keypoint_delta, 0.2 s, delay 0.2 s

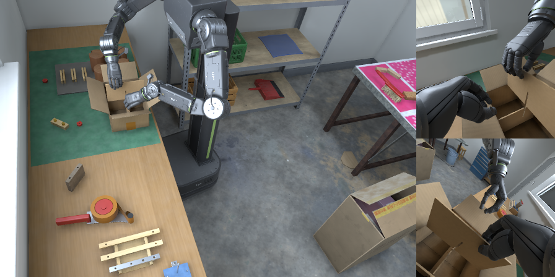R -304 1103 1231, 1 100 -1, 34 -1 -94, 0, tips 12 33 104, 18 45 104, 4 45 104, -10 58 102, -23 59 92. L -229 1114 1137, -17 87 47, 94 0 34, 7, tips 17 -29 105, 18 -49 105, 3 -49 105, -11 -50 102, -23 -57 92. Base. Camera 1336, 9 76 64, 99 -12 0

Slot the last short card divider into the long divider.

R500524500500500500500500500t501511496i499495498m500496498l500500500 L500500500504500502496500498t500500500m500500500r500500500l500500500 B500500500
